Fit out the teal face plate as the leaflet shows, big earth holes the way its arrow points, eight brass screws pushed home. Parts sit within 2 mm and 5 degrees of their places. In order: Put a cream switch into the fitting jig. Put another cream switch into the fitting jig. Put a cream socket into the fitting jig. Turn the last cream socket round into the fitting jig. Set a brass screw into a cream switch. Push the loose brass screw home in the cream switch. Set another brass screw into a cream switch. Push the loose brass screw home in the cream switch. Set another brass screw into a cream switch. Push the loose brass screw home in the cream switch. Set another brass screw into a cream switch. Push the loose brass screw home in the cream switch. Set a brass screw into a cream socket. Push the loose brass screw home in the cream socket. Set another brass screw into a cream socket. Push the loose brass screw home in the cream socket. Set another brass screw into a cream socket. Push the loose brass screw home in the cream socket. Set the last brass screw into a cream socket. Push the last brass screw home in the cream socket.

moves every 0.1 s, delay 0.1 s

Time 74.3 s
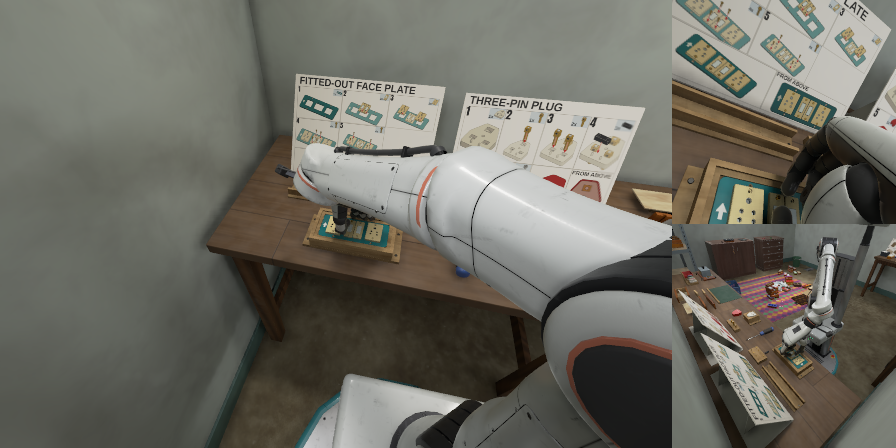C549 R512640371500600500557500582003t524549654i525585656m509561605r486557593l470555585e542531258

R500503500
R500503500
R501503499
R501503499
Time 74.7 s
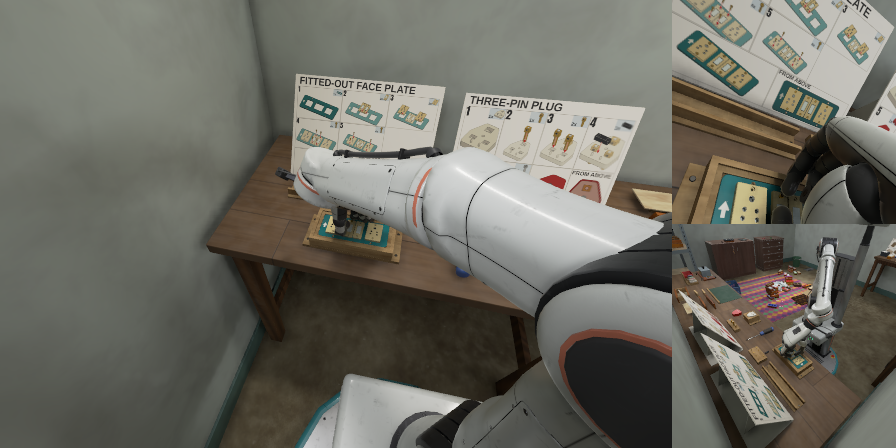C549 R512642371500600500557500582003t524549654i525585656m509561605r486557593l470555585e541531259

R501503499i500500501
R501504499
R501504499
R501505499
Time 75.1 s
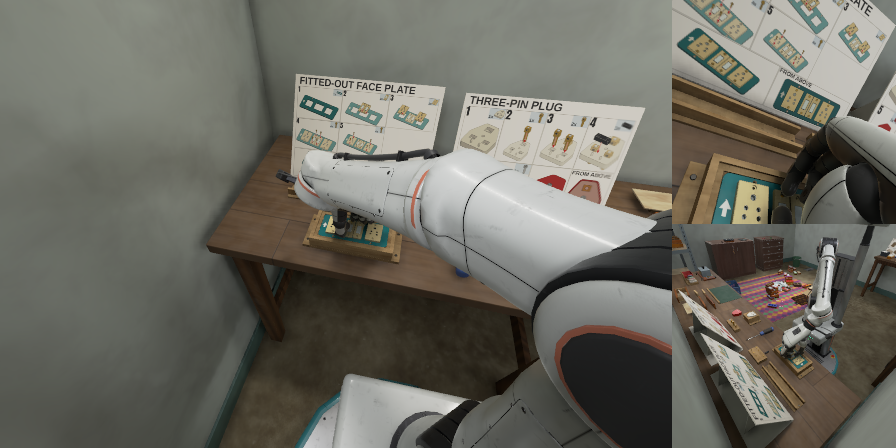C549 R512643371500600500557500582003t524549654i526584656m509561605r486557593l470555585e541531260

Ri499501502
hold
Ri499502503
hold
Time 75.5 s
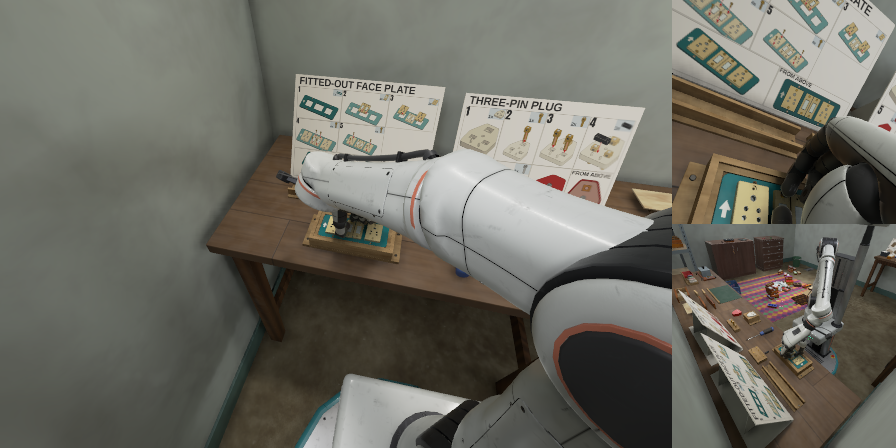C549 R512643372500600501557500582002t524549654i526583655m509561605r486557593l470555585e541531260

R500503498i499503504
R500496498
R502488499m499501500
R508485505498500498500i500502502
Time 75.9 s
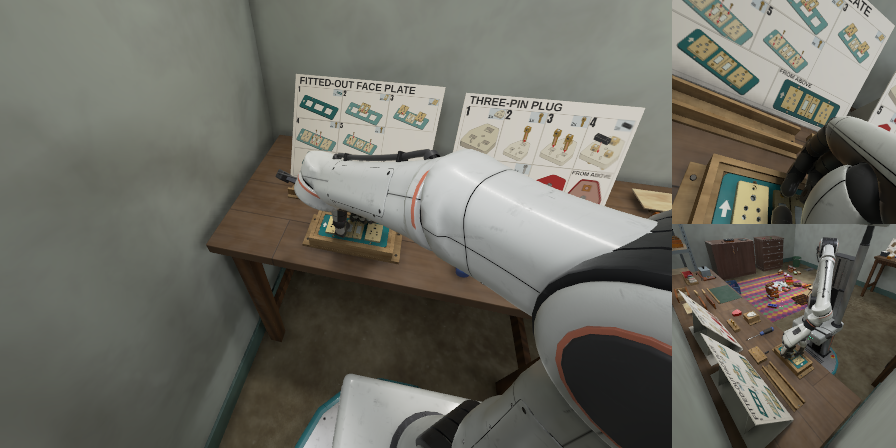C549 R512642371500600500557500582003t524549654i525585658m509561605r486557593l470555585e541531259

R515486511496500495500i501499498
R524494517493500493500
R532497522492501492500
R538500526492501491500
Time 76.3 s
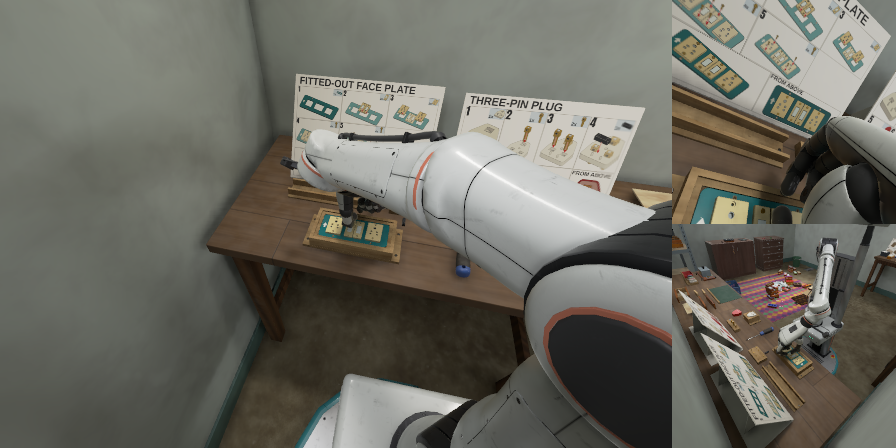C549 R518637375506600494557501582004t524549654i526585657m508562605r486557593l470555585e541532263

R540500527493500491500
R541500528493500491500
R541500528493500490500
R539500527493500490500
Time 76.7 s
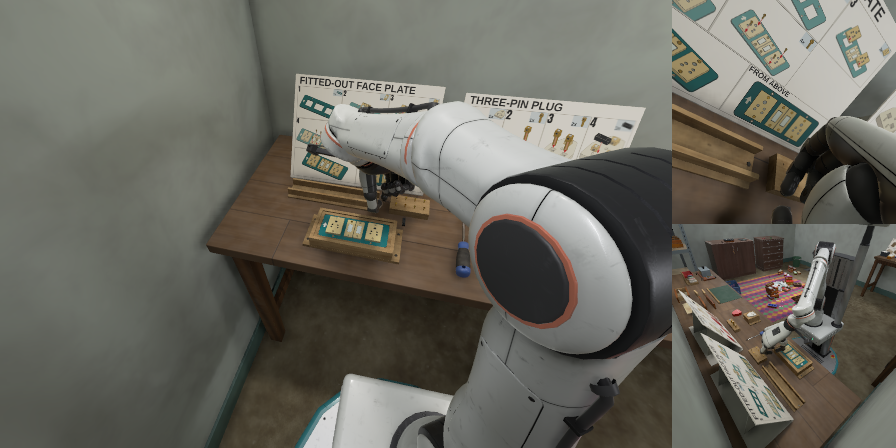C549 R538637388520596480558505581004t524549654i526585657m508562605r486557593l470555585e538536280

R535500524494500490500
R528504519494501491500
R520508514494501491500
R511510508496500493500m501500501
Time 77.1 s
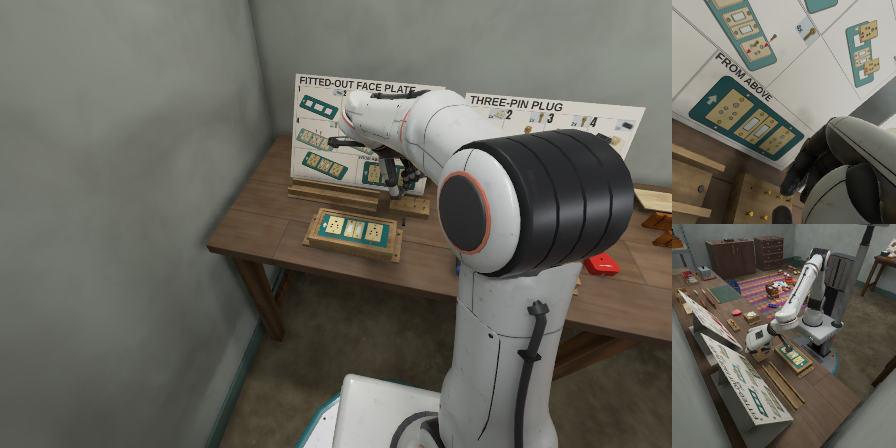C549 R545640397530591470559507580004t524549654i526585657m508562605r486557593l470555585e531542291

R504508503498499495500i499499500
R501504500
R500502499
hold
